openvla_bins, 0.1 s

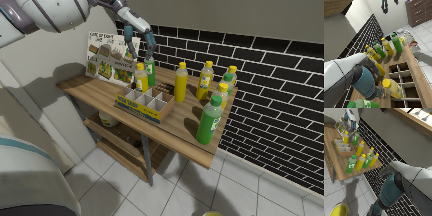R 377 7 158, 0 76 65, 1 -65 76, 119, tips 21 -14 152, 30 130 154, 6 130 155. L -92 -233 570, -1 75 66, -99 -11 11, 35, tips 22 -30 153, 30 -90 155, 6 -81 154. Base. Camera 451, 0 -76 -65

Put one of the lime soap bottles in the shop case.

128 128 128 128 128 128 255 128 128 128 128 128 128 128 128 128 130 115 140 128 111 113 106 128 128 128 128 128 128 128 127 128 128 128 128
